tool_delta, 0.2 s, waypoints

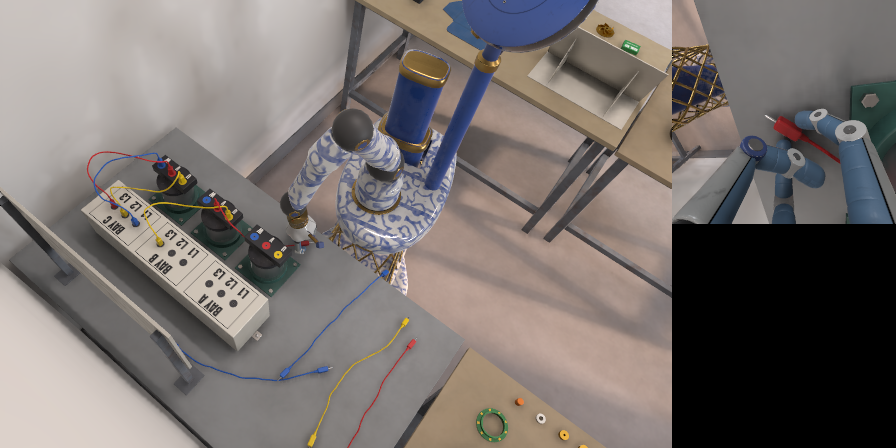R 25 1472 742, 16 99 4, -96 17 -22, 33, tips 0 28 103, 20 10 146, -20 11 146. Base. Camera 1488, 7 87 48, 100 -8 0

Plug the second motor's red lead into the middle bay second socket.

R499499503500500500475t500500500i490496498m507497500 B500501500
